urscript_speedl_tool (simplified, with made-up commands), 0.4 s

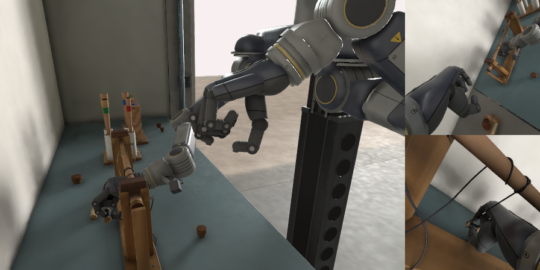R -246 416 562, -49 84 -23, -79 -54 -29, 2, tips 17 34 106, 18 57 108, 7 45 63, -10 43 56, -22 42 51. L 27 149 357, -20 97 -13, 95 16 -27, 15, tips 17 -26 106, 17 -68 108, 6 -43 74, -10 -40 66, -22 -39 60. Base. Camera 449, 0 33 94, 100 0 0

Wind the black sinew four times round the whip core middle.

right: speedl(in_tool([-0.002, 0.039, 0.092, 0.26, 0.00, -0.01]), a=5)
right: rq_move(254)
right: set_thumb([0.000, 0.000, 0.000])
right: set_index([0.000, 0.000, 0.000])
right: set_middle([0.000, 0.000, 0.000])
right: set_ring([0.000, 0.000, 0.000])
right: set_little([0.000, 0.000, 0.000])
left: speedl(in_tool([0.000, 0.000, 0.000, 0.00, 0.00, 0.00]), a=5)
left: rq_move(215)
left: set_thumb([0.000, 0.000, 0.000])
left: set_index([0.000, 0.000, 0.000])
left: set_middle([0.000, 0.000, 0.000])
left: set_ring([0.000, 0.000, 0.000])
left: set_little([0.000, 0.000, 0.000])
set_base([0.000, 0.000, 0.000])
